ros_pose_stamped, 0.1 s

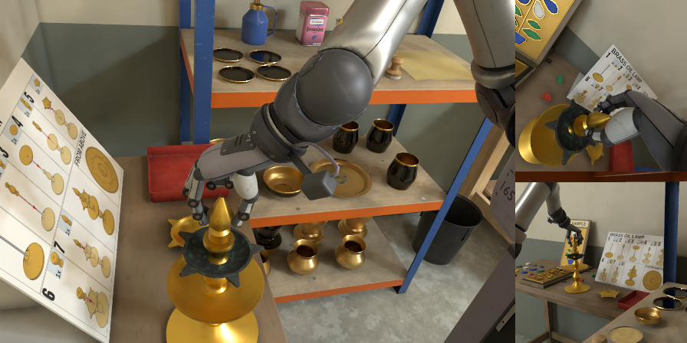R 532 39 245, 0 -1 -100, 98 -21 0, 25, tips 13 20 104, 20 58 106, 5 58 105, -9 34 49. Base. Camera 549 392 578, -12 -79 -60, -99 7 10
pose: {position: {x: 0.5319, y: 0.0389, z: 0.2446}, orientation: {x: 0.777, y: 0.629, z: -0.003, w: 0.002}}
gripper: {position: 0.0251}
thumb: {thumb_x: 0.0134, thumb_y: 0.0201, thumb_z: 0.1045}
index: {index_x: 0.0197, index_y: 0.0577, index_z: 0.1058}
middle: {middle_x: 0.0049, middle_y: 0.0580, middle_z: 0.1052}
ring: {ring_x: -0.0086, ring_y: 0.0341, ring_z: 0.0494}
base: {forward: 0.0000, left: 0.0000, turn_left: 0.000}

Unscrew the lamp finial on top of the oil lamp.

pose: {position: {x: 0.5308, y: 0.0396, z: 0.2444}, orientation: {x: 0.550, y: 0.835, z: -0.001, w: 0.000}}
gripper: {position: 0.0101}
thumb: {thumb_x: 0.0134, thumb_y: 0.0357, thumb_z: 0.1004}
index: {index_x: 0.0184, index_y: 0.0483, index_z: 0.1035}
middle: {middle_x: 0.0054, middle_y: 0.0508, middle_z: 0.1028}
ring: {ring_x: -0.0086, ring_y: 0.0350, ring_z: 0.0479}
base: {forward: 0.0001, left: -0.0001, turn_left: 0.000}
